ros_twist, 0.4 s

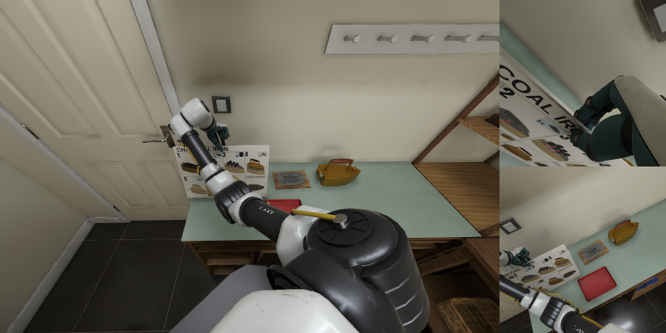R 563 -337 294, -32 -12 -94, 73 -66 -17, 0, tips 15 39 124, 23 51 125, 6 52 124, -10 43 56, -22 42 51. Base. Camera 54 -57 761, 53 -46 -72, -66 -75 0

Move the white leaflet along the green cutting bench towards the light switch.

twist: {linear: {x: 0.052, y: -0.037, z: -0.034}, angular: {x: 0.00, y: 0.00, z: 0.00}}
gripper: {position: 0.000}
thumb: {thumb_x: 0.000, thumb_y: 0.000, thumb_z: 0.000}
index: {index_x: 0.000, index_y: 0.000, index_z: 0.000}
middle: {middle_x: 0.001, middle_y: 0.004, middle_z: 0.003}
ring: {ring_x: 0.000, ring_y: 0.000, ring_z: 0.000}
little: {little_x: 0.000, little_y: 0.000, little_z: 0.000}
cmd_vel: {linear: {x: 0.000, y: 0.000}, angular: {z: 0.000}}
